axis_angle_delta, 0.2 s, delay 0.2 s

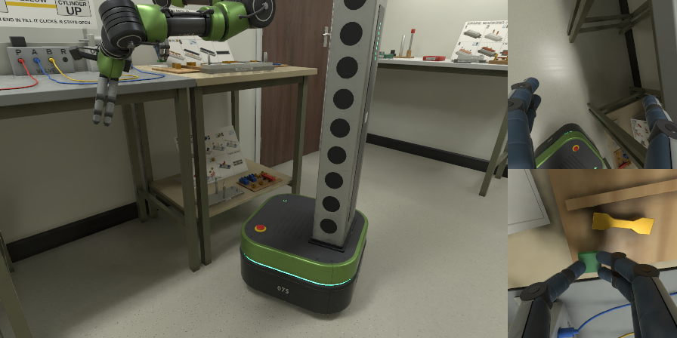R 686 34 907, 1 0 -100, -91 42 -1, 13, tips 0 -17 146, 12 13 147, -12 13 147. L 387 587 823, 44 6 -90, 72 -62 31, 126, tips 0 75 145, 12 -74 147, -12 -74 147. Base. Camera -309 1108 974, 42 -82 -39, -89 -46 1

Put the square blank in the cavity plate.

right position: -5.2 -2.3 4.2; rotation: 0.36 -0.93 0.01 12.0; gripper: 0.0; thumb: 0.0 1.3 -0.5; index: 0.0 -1.0 -0.4; middle: 0.0 -0.9 -0.4
left position: 0.0 0.0 0.0; rotation: 0.78 -0.63 -0.03 0.1
base: 0.0 0.0 0.0
